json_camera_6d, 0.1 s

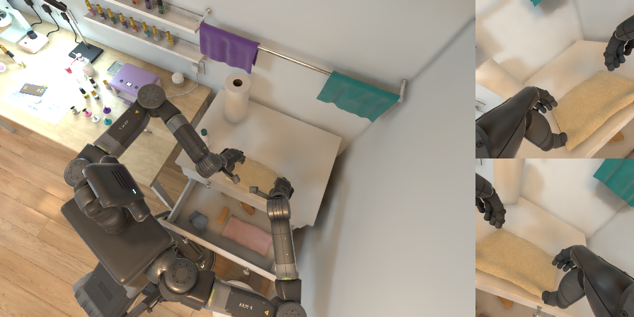R 146 133 1032, -14 30 94, 51 -80 33, 56, tips 15 11 125, 21 82 126, 4 82 126, -12 83 122, -28 84 109. L -7 38 1065, 10 44 89, -59 75 -30, 56, tips 15 -11 124, 21 -82 125, 4 -82 125, -13 -83 122, -28 -85 109. Base. Camera 1397, 5 -41 -91
{"right": {"position": [0.146, 0.133, 1.032], "rotation": [-0.849, -0.528, 0.039, 0.510, -0.795, 0.329], "gripper": 0.056, "thumb": [0.015, 0.011, 0.125], "index": [0.021, 0.082, 0.126], "middle": [0.004, 0.082, 0.126], "ring": [-0.012, 0.083, 0.122], "little": [-0.028, 0.084, 0.109]}, "left": {"position": [-0.007, 0.038, 1.065], "rotation": [0.800, 0.499, -0.333, -0.592, 0.748, -0.299], "gripper": 0.056, "thumb": [0.015, -0.011, 0.124], "index": [0.021, -0.082, 0.125], "middle": [0.004, -0.082, 0.125], "ring": [-0.013, -0.083, 0.122], "little": [-0.028, -0.085, 0.109]}, "base": [0.000, 0.000, 0.000]}

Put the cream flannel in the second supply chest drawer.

{"right": {"position": [0.145, 0.132, 1.032], "rotation": [-0.853, -0.521, 0.034, 0.502, -0.799, 0.331], "gripper": 0.059, "thumb": [0.015, 0.009, 0.125], "index": [0.021, 0.085, 0.126], "middle": [0.004, 0.084, 0.126], "ring": [-0.012, 0.085, 0.122], "little": [-0.028, 0.086, 0.109]}, "left": {"position": [-0.007, 0.036, 1.064], "rotation": [0.795, 0.506, -0.335, -0.599, 0.743, -0.298], "gripper": 0.056, "thumb": [0.015, -0.011, 0.124], "index": [0.021, -0.082, 0.125], "middle": [0.004, -0.082, 0.125], "ring": [-0.013, -0.083, 0.122], "little": [-0.028, -0.085, 0.109]}, "base": [0.000, 0.000, 0.000]}
